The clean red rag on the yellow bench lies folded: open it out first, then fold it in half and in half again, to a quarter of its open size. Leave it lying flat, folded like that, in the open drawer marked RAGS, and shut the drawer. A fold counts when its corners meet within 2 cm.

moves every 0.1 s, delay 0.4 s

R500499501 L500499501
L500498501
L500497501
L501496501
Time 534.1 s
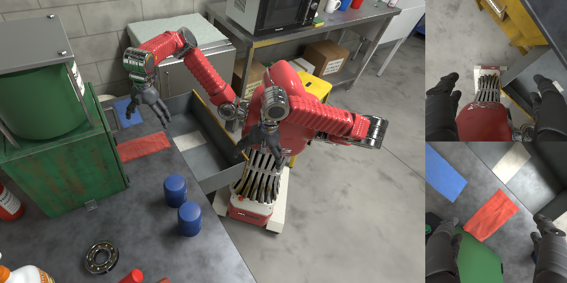C548 R447664425500600500596500473126t518426647i518574647m482574647r482426647e472627500 L545666386500600500404500528126t518574647i518426647m482426647r482574647e623631388

Re499497501 L501494502e500499498
L500493502e499499497
Re498494502 L500493501e499497498
R500500500e498495502 L500492501e499496499
Re498494502 L500490501e500494501
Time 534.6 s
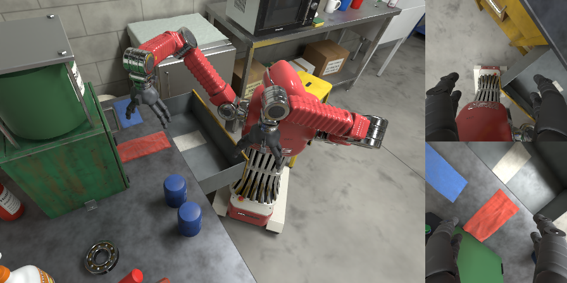C548 R446664425500600500596500473126t518426647i518574647m482574647r482426647e472627500 L545665386500600500404500528126t518574647i518426647m482426647r482574647e623631388

Re498493502 L501489501e500493501
Re498492503 L501488501e500492501
Re497491503 L500487501e499491502
Re497491503 L500486501499500500500e499490502
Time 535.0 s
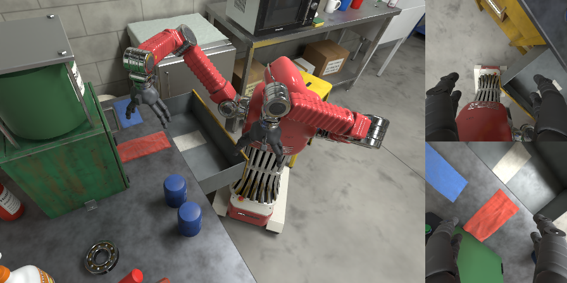C548 R446664425500600500596500473126t518426647i518574647m482574647r482426647e471624501 L545662386500600500404500528126t518574647i518426647m482426647r482574647e622629388

R500500501e497490503 L500485501e500489502
Re497489503 L501484501e500488503
Re496488503 L500483501e500487503
Re496487503 L500482501e499486503
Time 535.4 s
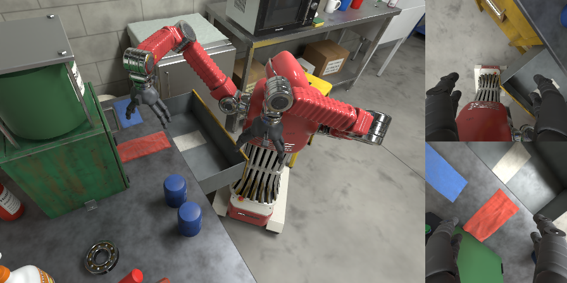C548 R446664425500600500596500473126t518426647i518574647m482574647r482426647e470620502 L545657386500600500404500528126t518574647i518426647m482426647r482574647e622625389

Re496487503 L500482501e499485504
Re496487502 L501481501e499485504
Re496486502 L500480501e499484504
Re496485502 L500480501e499483504
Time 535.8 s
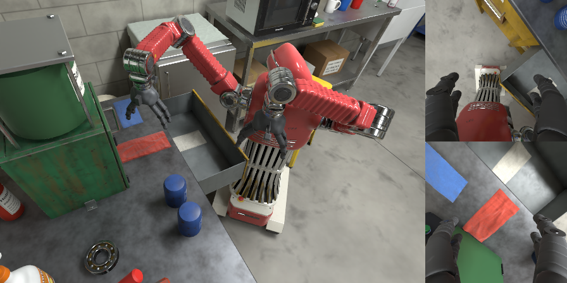C548 R446665425500600500596500473126t518426647i518574647m482574647r482426647e469615504 L545650386500600500404500527126t518574647i518426647m482426647r482574647e622619390

Re496485502 L500479501e500482505
Re495486501 L501478501e499482505
Re495486501 L500478501e499482505
Re496485501 L500478501e499482505
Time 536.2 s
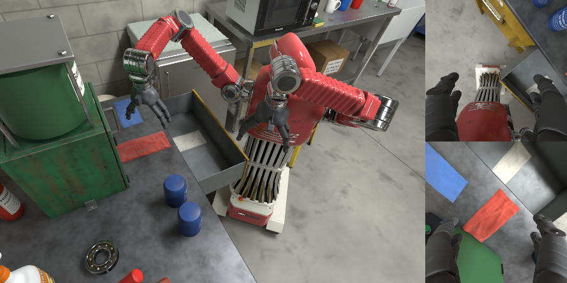C548 R446665425500600500596500473126t518426647i518574647m482574647r482426647e467608505 L545642386500600500404500528126t518574647i518426647m482426647r482574647e621611392

Re496484501 L500476501e498481505
Re496484500 L501475501e498481505
Re496485500 L500476501e498481506
Re496486500 L500477500e498481505
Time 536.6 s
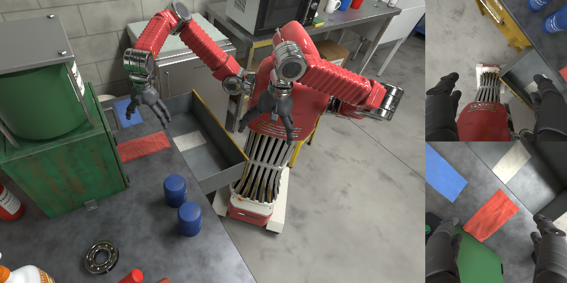C548 R446665425500600500596500473126t518426647i518574647m482574647r482426647e465602505 L545633387500600500404500528126t518574647i518426647m482426647r482574647e620603395

Re496486499 L500478501e499481505
R501498501e496485499 L500478501e499481504
Re496485499 L501479501e499482504
Re496486498 L500478500e499481504
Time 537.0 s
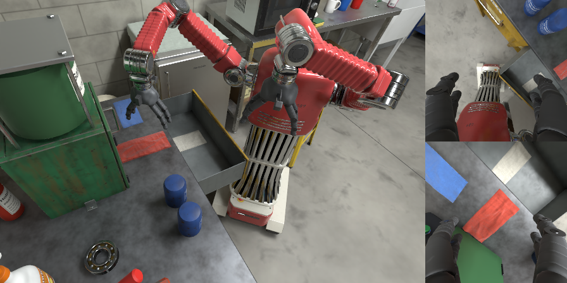C548 R446665425500600500596500473126t518426647i518574647m482574647r482426647e464595505 L545622386500600500404500528126t518574647i518426647m482426647r482574647e619595397

Re496486498 L500479500e499482504
Re496486498 L500480501e499482503
Re496486497 L501479501e499481503
Re496486497 L501478501e499481503
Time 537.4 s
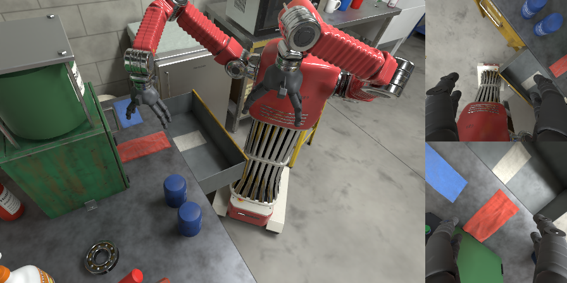C548 R447665426500600500596500472126t518426647i518574647m482574647r482426647e462588504 L545613386500600499404500528126t518574647i518426647m482426647r482574647e619586399

Re496486497 L500477501e498481504
Re497486496 L500478501e498481504
Re497487496 L500481501e499482503
Re497487496 L500481500e499482502
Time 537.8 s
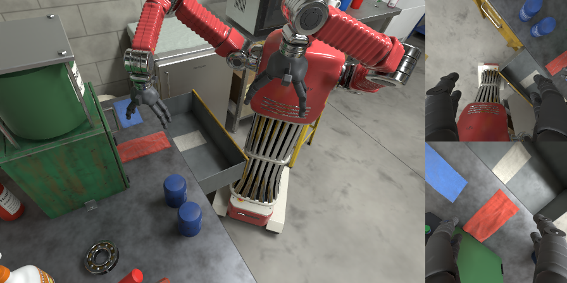C548 R447665426500600500596500473126t518426647i518574647m482574647r482426647e460582503 L545604386500600500404500528126t518574647i518426647m482426647r482574647e618578401

Re496487496 L500479500e499482503
R500498501e497487496 L500478501e499481502
Re497487495 L501480501e500482502
Re497487495 L501480500e499483502
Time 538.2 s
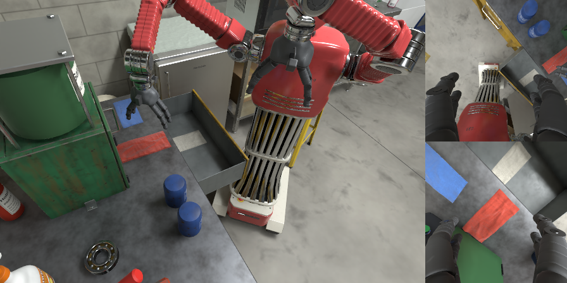C548 R447665426500600500596500473126t518426647i518574647m482574647r482426647e459576501 L545596386500600500404500527126t518574647i518426647m482426647r482574647e618570402

Re497488495 L500480500e499482502
Re497488495 L500481501e500482501
Re497487494 L500482501e500482500
Re497487494 L500483501e501483499
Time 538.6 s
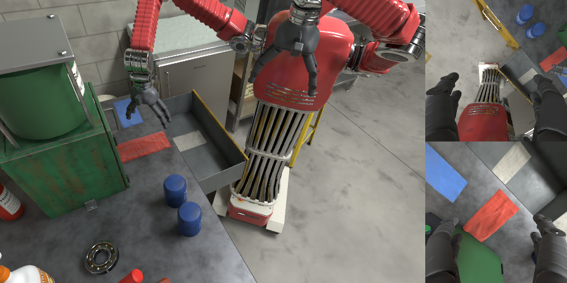C548 R447665426500600500596500472126t518426647i518574647m482574647r482426647e457570499 L545587386500600500404500528126t518574647i518426647m482426647r482574647e617562404

Re498488494 L500483501e500484500
Re498491495 L501485501e500487501
R500498501e499492497 L501486501e499488501
Re499492497 L500486501e499488501
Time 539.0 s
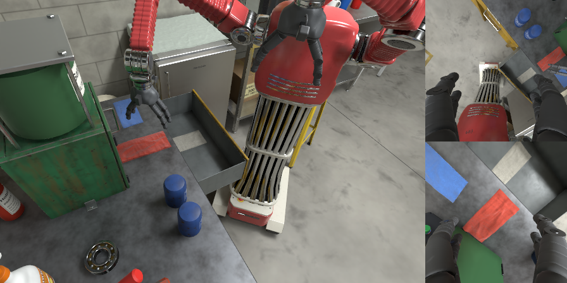C548 R447665426500600500596500473126t518426647i518574647m482574647r482426647e456564496 L545579386500600500404500527126t518574647i518426647m482426647r482574647e617553404

Re498493496 L500487501e499489501
Re499494497 L500488501e499490500
R500498501e499494497 L500489501e499492500
Re499495498 L500490501501500500500e499493500
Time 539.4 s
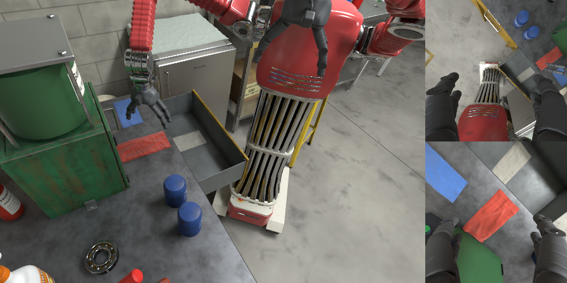C548 R446665426500600500596500472126t518426647i518574647m482574647r482426647e455560494 L545573386500600500404500527126t518574647i518426647m482426647r482574647e617548404

L501491501e499494500
L501493501e500495500
R501498501 L500494501e500496501
L500495501e500498500
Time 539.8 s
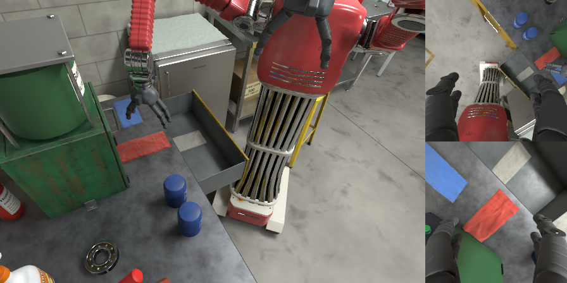C548 R446664426500600500596500473126t518426647i518574647m482574647r482426647e454558492 L545569386500600500404500528126t518574647i518426647m482426647r482574647e617544404

L501496501
hold
hold
L500498501
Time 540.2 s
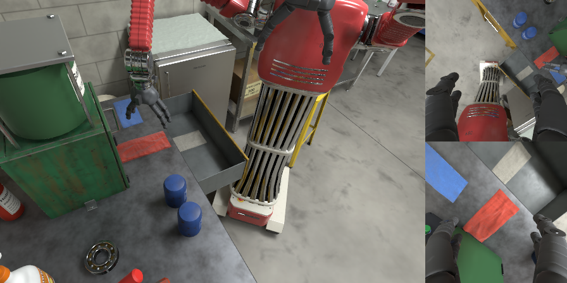C548 R447664426500600500596500473126t518426647i518574647m482574647r482426647e454557492 L545566386500600500404500527126t518574647i518426647m482426647r482574647e616542404

hold
hold
hold
R500498501
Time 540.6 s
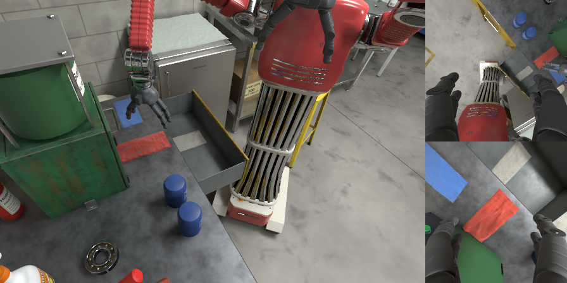C548 R447664426500600500596500473126t518426647i518574647m482574647r482426647e454557491 L545566386500600500404500527126t518574647i518426647m482426647r482574647e616542404

R498497503500501500500
R496496505500503500500
R494495507500505501500e498502510
R492495510500506501500e496505515
